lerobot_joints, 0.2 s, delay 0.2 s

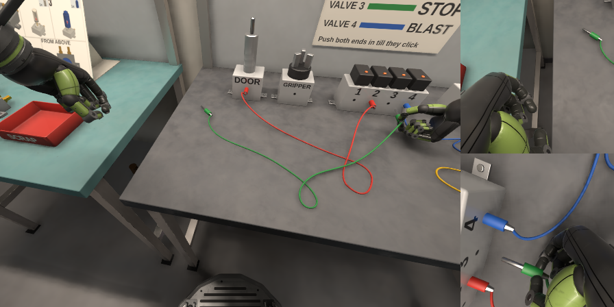R joints 79 76 -69 73 104 -80 113, 525 -473 39, 50 74 -45, -10 -46 -88, 0, tips 18 36 105, 18 58 107, 7 45 63, -10 42 56, -22 42 51. L joints 112 70 -81 115 102 -90 72, 399 247 153, -24 -42 -88, -91 -22 35, 13, tips 17 -27 106, 17 -66 108, 6 -43 74, -10 -41 66, -22 -39 59. Torso joints 306. Base. Head 0 49. Camera 99 -1 391, 65 0 -76, 0 -100 0
{"right_j1.pos": 79.3, "right_j2.pos": 75.7, "right_j3.pos": -69.4, "right_j4.pos": 72.6, "right_j5.pos": 104.4, "right_j6.pos": -79.9, "right_j7.pos": 112.9, "right_grip.pos": 0, "right_thumb_x.pos": 17.7, "right_thumb_y.pos": 36.1, "right_thumb_z.pos": 105.2, "right_index_x.pos": 18.4, "right_index_y.pos": 58.1, "right_index_z.pos": 106.7, "right_middle_x.pos": 6.5, "right_middle_y.pos": 44.6, "right_middle_z.pos": 63.2, "right_ring_x.pos": -9.7, "right_ring_y.pos": 42.4, "right_ring_z.pos": 56.1, "right_little_x.pos": -21.9, "right_little_y.pos": 42.0, "right_little_z.pos": 50.8, "left_j1.pos": 111.5, "left_j2.pos": 69.8, "left_j3.pos": -80.5, "left_j4.pos": 114.7, "left_j5.pos": 102.1, "left_j6.pos": -90.3, "left_j7.pos": 71.7, "left_grip.pos": 13, "left_thumb_x.pos": 17.3, "left_thumb_y.pos": -27.2, "left_thumb_z.pos": 106.1, "left_index_x.pos": 17.3, "left_index_y.pos": -66.3, "left_index_z.pos": 107.5, "left_middle_x.pos": 6.5, "left_middle_y.pos": -43.1, "left_middle_z.pos": 73.9, "left_ring_x.pos": -9.8, "left_ring_y.pos": -40.6, "left_ring_z.pos": 66.2, "left_little_x.pos": -21.6, "left_little_y.pos": -39.3, "left_little_z.pos": 59.1, "t1.pos": 305.9, "forward.pos": 0.0, "left.pos": 0.0, "turn_left.pos": 0.0, "pan.pos": 0.0, "tilt.pos": 49.0}

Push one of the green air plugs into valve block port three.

{"right_j1.pos": 79.4, "right_j2.pos": 75.7, "right_j3.pos": -69.4, "right_j4.pos": 73.1, "right_j5.pos": 104.3, "right_j6.pos": -79.8, "right_j7.pos": 113.3, "right_grip.pos": 0, "right_thumb_x.pos": 19.8, "right_thumb_y.pos": 53.6, "right_thumb_z.pos": 95.1, "right_index_x.pos": 22.3, "right_index_y.pos": 42.3, "right_index_z.pos": 97.3, "right_middle_x.pos": 6.5, "right_middle_y.pos": 43.8, "right_middle_z.pos": 63.7, "right_ring_x.pos": -9.8, "right_ring_y.pos": 42.1, "right_ring_z.pos": 56.1, "right_little_x.pos": -21.4, "right_little_y.pos": 41.6, "right_little_z.pos": 51.0, "left_j1.pos": 111.5, "left_j2.pos": 69.8, "left_j3.pos": -80.5, "left_j4.pos": 114.7, "left_j5.pos": 102.1, "left_j6.pos": -90.3, "left_j7.pos": 71.7, "left_grip.pos": 13, "left_thumb_x.pos": 17.4, "left_thumb_y.pos": -27.3, "left_thumb_z.pos": 106.1, "left_index_x.pos": 17.2, "left_index_y.pos": -66.1, "left_index_z.pos": 107.4, "left_middle_x.pos": 6.5, "left_middle_y.pos": -44.0, "left_middle_z.pos": 73.1, "left_ring_x.pos": -9.8, "left_ring_y.pos": -40.6, "left_ring_z.pos": 66.4, "left_little_x.pos": -21.4, "left_little_y.pos": -39.3, "left_little_z.pos": 59.1, "t1.pos": 305.9, "forward.pos": 0.1, "left.pos": 0.2, "turn_left.pos": 0.0, "pan.pos": -0.1, "tilt.pos": 49.0}
